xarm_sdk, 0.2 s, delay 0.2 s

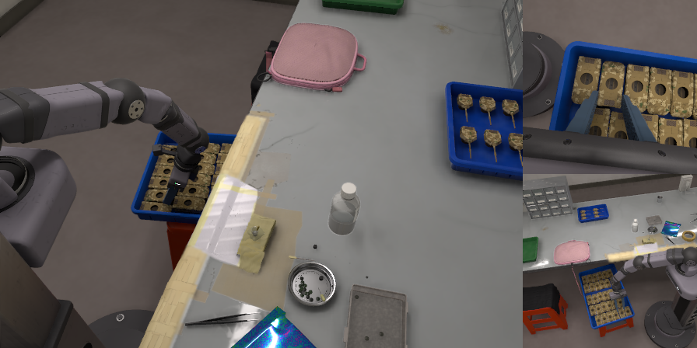R 452 -113 440, 2 42 -91, 100 -2 1, 45. Camera -352 -495 1506, 65 8 -76, 10 -99 -1
arm.set_servo_cartesian([452.5, -112.9, 439.8, 179.4, -24.8, 89.3])
arm.set_gripper_position(299)

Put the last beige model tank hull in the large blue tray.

arm.set_servo_cartesian([453.3, -113.1, 440.0, 179.3, -24.8, 89.3])
arm.set_gripper_position(398)
